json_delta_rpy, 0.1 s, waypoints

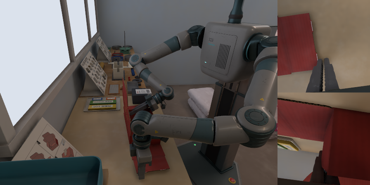R 572 -164 54, 86 -22 -46, 25 97 0, 2. L 695 238 23, 0 2 -100, 25 97 2, 6. Base. Camera 916 666 644, -38 -81 -45, -91 42 1

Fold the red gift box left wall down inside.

{"right": {"position": {"x": -1.0, "y": 2.6, "z": -6.0}, "rotation": {"roll": 0.2, "pitch": 0.9, "yaw": 0.4}, "grip": 0.00}, "left": {"position": {"x": -1.8, "y": -15.7, "z": 25.0}, "rotation": {"roll": -10.7, "pitch": 2.6, "yaw": -0.7}, "grip": 0.07}, "base": {"forward": -0.1, "left": -0.5, "turn_left": 0.0}}
